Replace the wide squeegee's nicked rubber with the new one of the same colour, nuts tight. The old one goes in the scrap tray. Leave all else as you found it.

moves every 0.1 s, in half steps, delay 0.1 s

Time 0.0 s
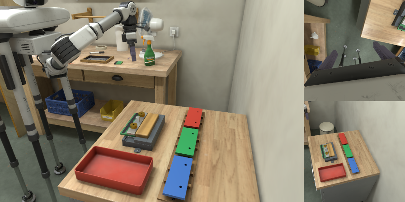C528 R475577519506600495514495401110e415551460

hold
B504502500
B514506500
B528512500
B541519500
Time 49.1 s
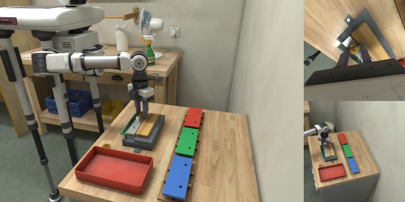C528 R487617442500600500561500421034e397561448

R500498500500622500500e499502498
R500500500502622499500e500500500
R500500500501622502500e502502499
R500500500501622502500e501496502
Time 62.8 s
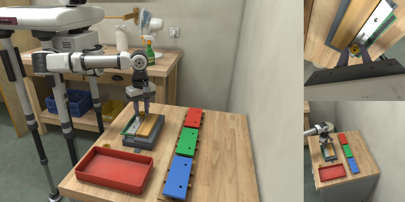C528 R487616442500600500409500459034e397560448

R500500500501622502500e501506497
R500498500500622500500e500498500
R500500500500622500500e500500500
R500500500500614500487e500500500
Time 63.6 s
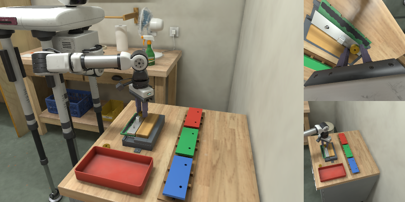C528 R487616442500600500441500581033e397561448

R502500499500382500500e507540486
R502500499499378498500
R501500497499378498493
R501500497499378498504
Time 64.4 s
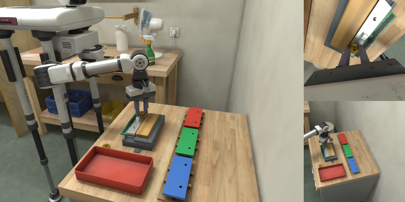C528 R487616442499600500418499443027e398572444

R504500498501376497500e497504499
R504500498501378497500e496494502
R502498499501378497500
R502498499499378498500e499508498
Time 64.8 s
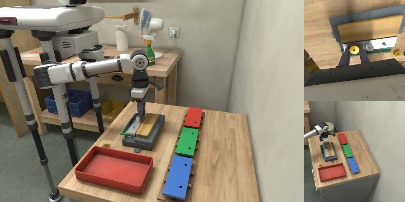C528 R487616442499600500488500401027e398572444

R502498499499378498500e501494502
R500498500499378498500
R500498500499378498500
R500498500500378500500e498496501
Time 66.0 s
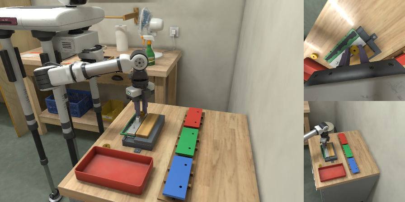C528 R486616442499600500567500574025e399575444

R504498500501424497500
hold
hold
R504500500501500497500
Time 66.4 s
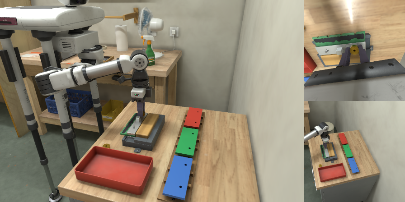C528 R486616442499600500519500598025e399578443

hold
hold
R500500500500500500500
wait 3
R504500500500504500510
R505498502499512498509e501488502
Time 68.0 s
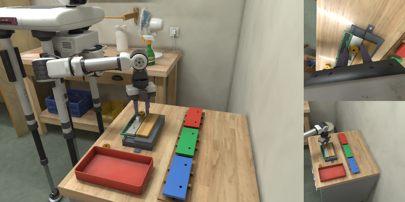C528 R487616442500600500598500521034e397566446

R500500500500612500500
R500500500500614500500
R498500501500614500500e497480508
R500500500500614500500e499492503
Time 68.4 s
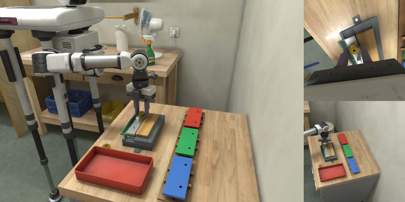C528 R487616442500600500584500446034e397561448

R500500500500612500500e498510496
R500500500500612500500
R500500500500612500500e501510497
R500500500500614500500
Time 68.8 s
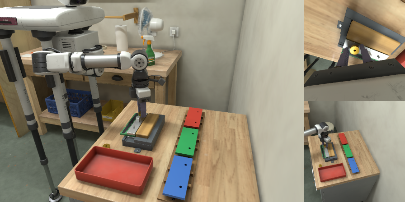C528 R487616442500600500522500402034e397560448

R500502500500614500500e500500500
R500498500500612500500e502500499
R501500502500612500500
R500500500501612502500e502502499
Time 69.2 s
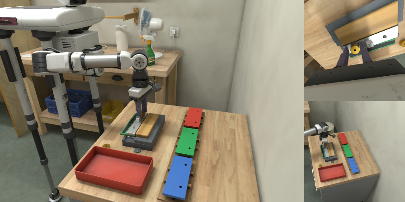C528 R487616442500600500447500415034e397561448

R500500500501614502500e501504497
R500500500502614499500e499506498
R500500500500614500500e499506498
R500500500500604500487
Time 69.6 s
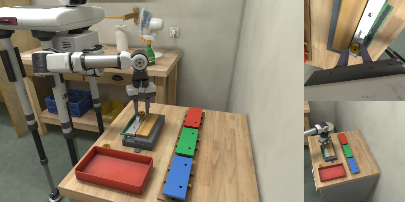C528 R487616442500600500402500478034e397561448

R500500500500566500500
R500500500500518500500
R500500500500456500500
R500500500500408500500
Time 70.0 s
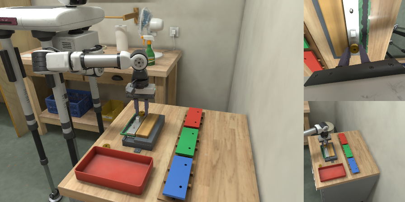C528 R487616442500600500401500513026e397560448

R502500499500380500500
R502500499499374498500
R504500500499374498495
R504500500499374498500
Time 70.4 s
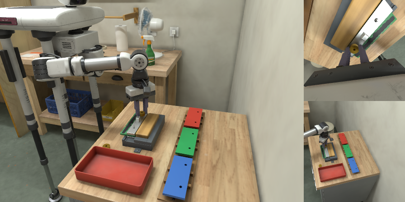C528 R486616442499600500421499439025e397566446

R504500500499374498500
R504500500501374497500
R504500500501374497500e501510497
R504500500501374497500
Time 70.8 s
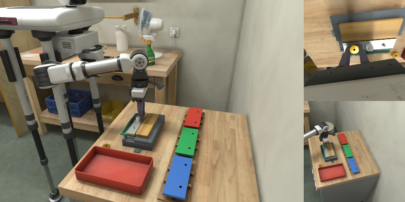C528 R486616442499600500494500400025e398572444

R505500502501374497500e499508498
R505500502501374497500e496494502
R505500502501374497500
R503500503501374497500
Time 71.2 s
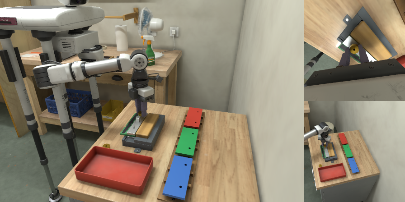C528 R486616442499600500571500430025e398572444

R503500503501374497500e498500501
R503500503501374497500
R503498503499374498500e504506498
R503498501499374498500e498498501
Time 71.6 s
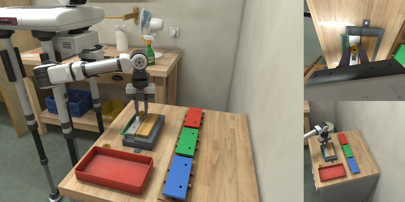C528 R487616442500600500600500508025e398572444

R501498502501374497500e499490503
R501496502500374500500
R502496499500376500500
R500496500500384500500
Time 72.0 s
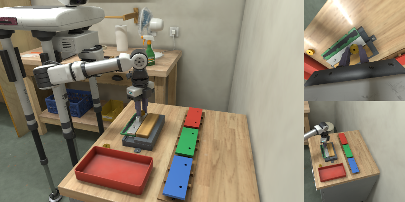C528 R487615442500600500558500581025e398573444

R500496500500424500500
hold
hold
R499500498500500500500
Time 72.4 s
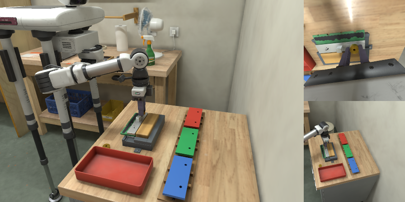C528 R487615442500600500518500598025e399577443

hold
hold
R500500500
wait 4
R500502500
hold
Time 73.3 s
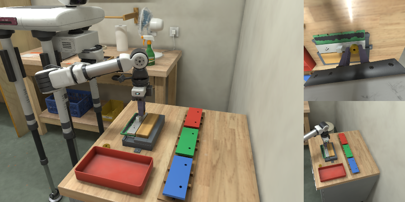C528 R487615442500600500518500598025e399577443

hold
hold
R499484503500504500500
R500470509500512500500
R502466525500532500500
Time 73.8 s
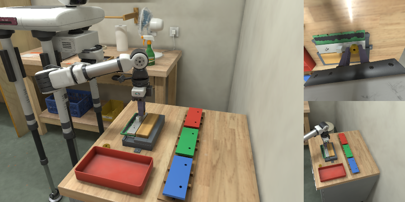C528 R487614442500600500518500598025e399576443

R502472545500552500500
R505486570500574500500
R504500588501586502500e505454511
R504522592501590502500
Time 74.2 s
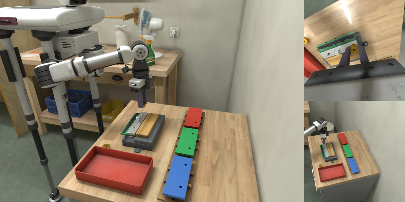C528 R488609450500600500549500587025e400570445

R504542583501584502500
R505566555502562499500
R502580525502538499500
R501572506502518499500
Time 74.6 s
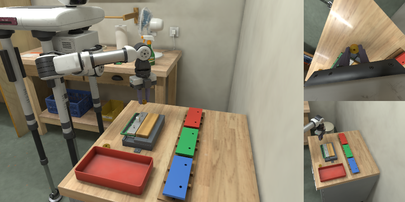C528 R489616466499600499588501548025e402564446

R500554500500510500500
R500536500
R500526500
R500514500
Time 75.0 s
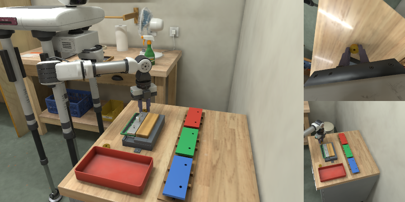C528 R489628467500600500592500540025e402569444

hold
hold
R500500500
hold
hold
hold
R500500500500500500514
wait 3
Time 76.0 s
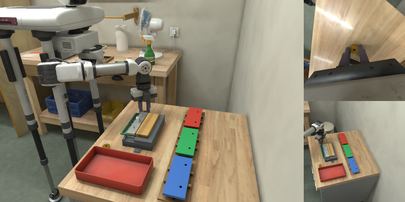C528 R489630467500600500592500540025e402570444

hold
hold
hold
hold
R500480500
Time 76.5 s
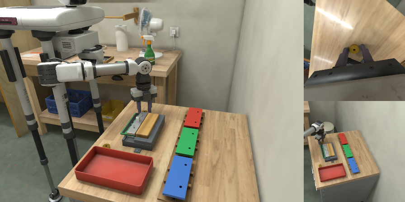C528 R489630467500600500592500540039e402570444

R499458498499504498500
R499432492499524494500
R498420486499548487500
R495422474499572483500
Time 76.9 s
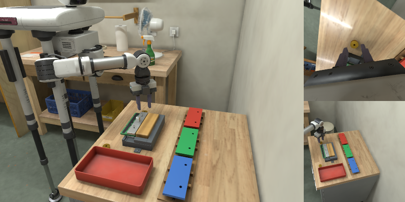C528 R489620466503600499595498530039e400566445

R493438464501586478500
R491466454504592474500
R488490448508592473500
R487502447512592473500
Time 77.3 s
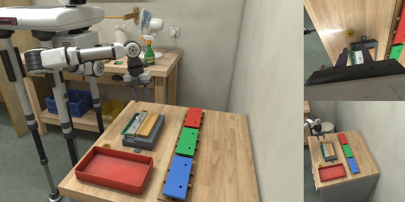C528 R487610459517598494594482472039e390560451

R487502447516590471497
R489500446519590470500
R487500447523588468500e442510528
R486502445527588466500
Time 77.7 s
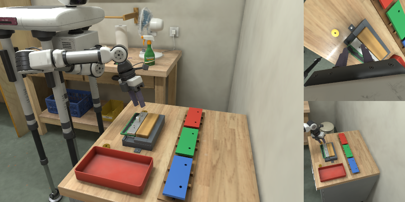C528 R484610448532594490555473421039e377561455

R487502447529586467500
R488500448532582468500
R489500450532574468500
R489500461527558473500
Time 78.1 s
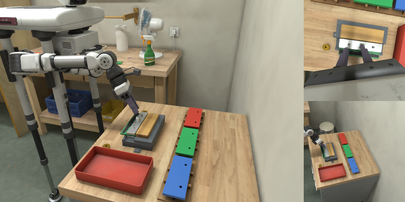C528 R482610437546588486496486401036e367564460

R492500473520540480500
R496500486509520491500
R500500496503508497500
hold
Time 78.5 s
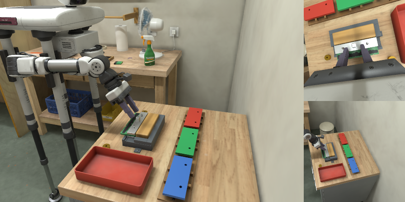C528 R480610432552584484471500404036e362568463

hold
hold
R507514497501500502500
R517528495501500502497
R521534493
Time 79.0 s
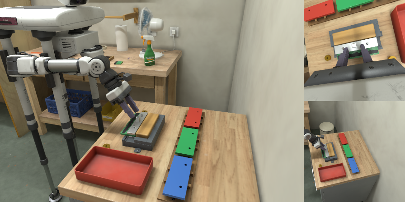C528 R481611432552584483470500405036e362567463

R519528494
R512518497
hold
hold
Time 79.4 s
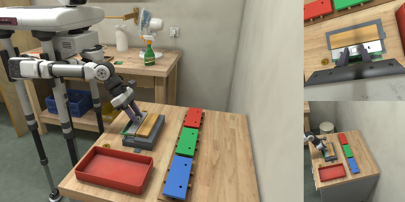C528 R484617431552584484470500405033e366569460

R498498501500500500475
hold
R500500500
hold
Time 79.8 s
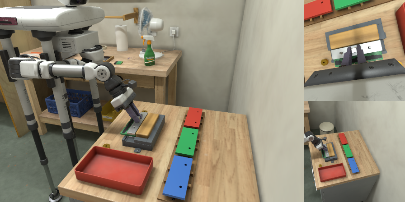C528 R484617431552584484470500405016e366569460

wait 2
R500482500
R502464499
R505450498
R514450496
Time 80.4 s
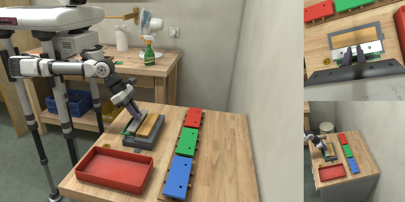C528 R485612431552584484470500405015e366568460

R533458490
R555472482
R583486474
R598498470
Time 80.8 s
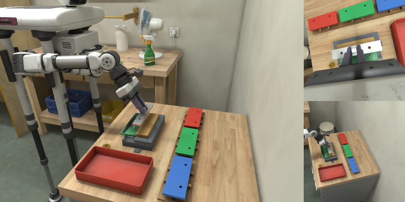C528 R493605428552584484470500405015e372564457

R600516469
R588536472
R557566481
R526586491
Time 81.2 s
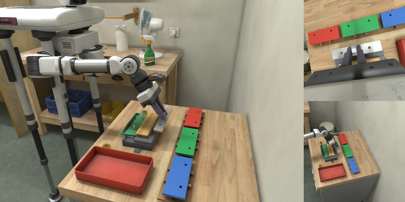C528 R511609422552584484470500404015e391563449

R505582498
R501562502
R498542501
R498530501
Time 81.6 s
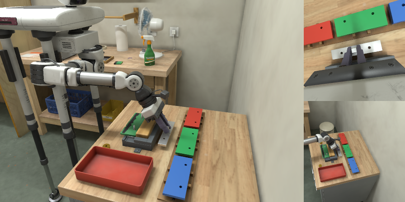C528 R513624422552584484470500405015e394570446

R498516501
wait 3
R500500500500500500519
hold
hold
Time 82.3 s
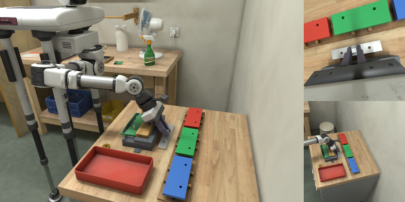C528 R513627422552584484470500405015e394572446

hold
hold
hold
hold
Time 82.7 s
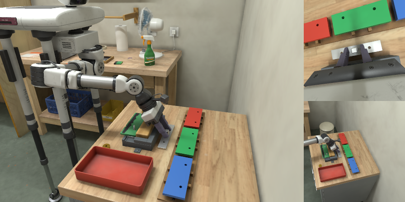C528 R513627422552584484470500405034e394572446

hold
R497476499
R494450501497498499497
R478426505489488496500
R464426512484482494500
R469448509489486494500e456524509
